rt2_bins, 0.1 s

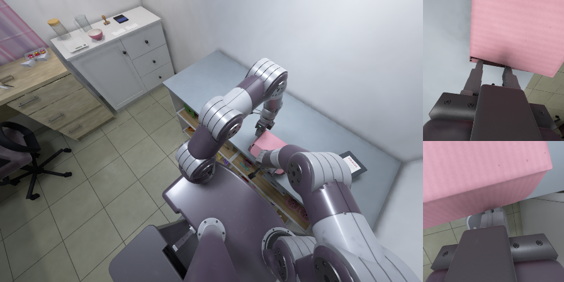R 340 -26 39, 30 -21 -93, -4 -98 21, 4. L 479 135 79, 0 -6 -100, -100 -3 0, 40. Base. Camera -16 44 790, 32 32 -89, 70 -71 0

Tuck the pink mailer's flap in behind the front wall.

0 130 128 133 128 131 128 236 128 128 128 128 128 128 145 128 128 128
